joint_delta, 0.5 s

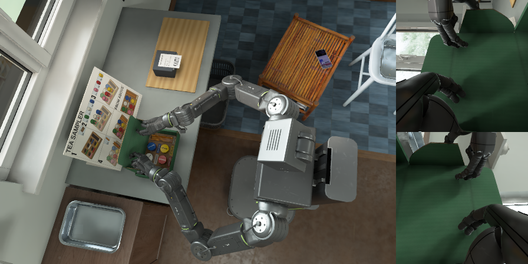R joints 47 34 -47 110 12 -51 -3, 633 -96 1009, 80 -17 -57, 46 79 41, 63, tips 13 0 104, 20 75 106, 5 76 105, -8 34 55, -18 33 50. L joints 44 27 -43 110 9 -55 -6, 631 76 1009, 79 18 -58, -48 78 -41, 57, tips 14 -6 105, 20 -75 105, 5 -76 105, -9 -34 56, -18 -33 50. Torso joints 684. Base. Camera 222 199 2095, 15 -27 -95, -98 -19 -10

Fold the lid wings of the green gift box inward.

R504472494492481483502497t502503501i500500500m500500500r500500500l500500500 L502473490491474492504501t499501500i500500500r500500499l500500500 B500500500
